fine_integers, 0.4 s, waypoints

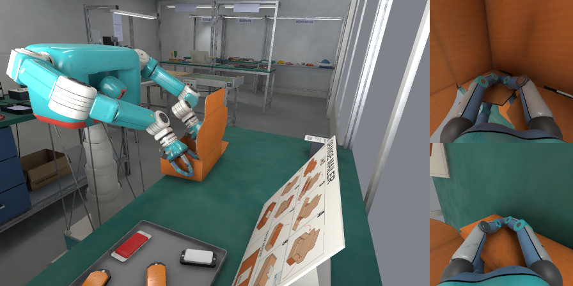R 561 -114 32, 64 1 -77, -63 59 -51, 16, tips 0 -5 124, 6 0 123, 0 25 121, -20 0 121. L 530 136 30, 66 5 -75, -50 -71 -50, 1, tips 0 6 122, 7 0 123, 0 -8 123, -7 0 122. Base. Camera 933 -836 475, -34 86 -37, 92 39 5
56092,-11442,3200,-11321,22166,-3932,1622,0,-450,12413,641,0,12326,0,2511,12075,-2006,0,12099,53030,13631,3032,-24808,9967,-9153,101,0,644,12173,672,0,12260,0,-797,12262,-731,0,12214,0,0,0

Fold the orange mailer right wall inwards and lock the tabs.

56145,-11091,3927,-11324,21778,-5146,178,0,1025,11622,-999,0,11333,0,2039,11903,-1025,0,11681,52971,13698,2566,-24840,9935,-9138,0,0,-1483,10572,-2434,0,9552,0,2377,9628,2342,0,9573,-8,0,0
